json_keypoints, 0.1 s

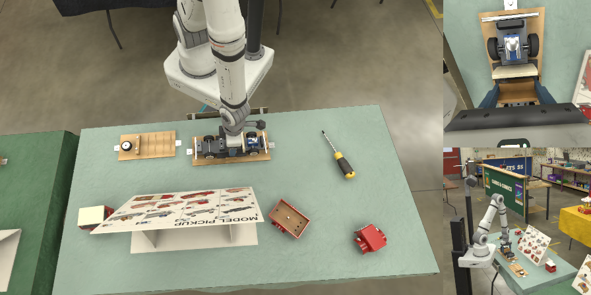R 259 251 45, 4 -5 -100, 81 58 0, 70. Base. Camera 578 463 892, -31 -25 -92, -52 85 -6
{"arm": {"points": [254.0, 257.6, 164.6, 222.6, 225.1, 44.7, 295.5, 277.3, 45.0]}, "base": [0.0, 0.0, 0.000]}

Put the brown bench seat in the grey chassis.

{"arm": {"points": [254.0, 257.6, 163.5, 218.6, 222.1, 43.6, 299.6, 280.2, 43.9]}, "base": [0.0, 0.1, 0.000]}
